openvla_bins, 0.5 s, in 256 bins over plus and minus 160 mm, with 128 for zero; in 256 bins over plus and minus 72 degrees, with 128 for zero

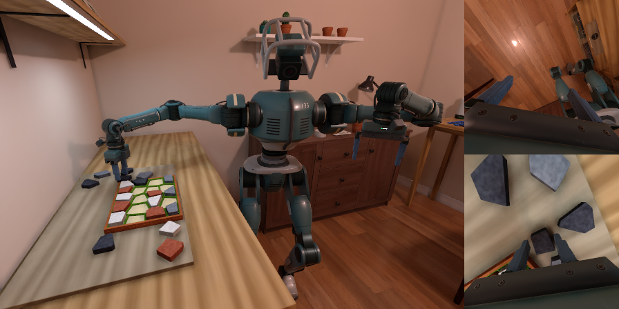R -475 85 967, 0 93 36, 8 -36 93, 49. L 469 13 735, 1 93 36, -90 -15 41, 110. Base. Camera 462, -1 -93 -36

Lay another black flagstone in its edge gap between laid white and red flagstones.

128 133 130 128 128 128 74 128 128 128 128 128 128 255 128 128 128
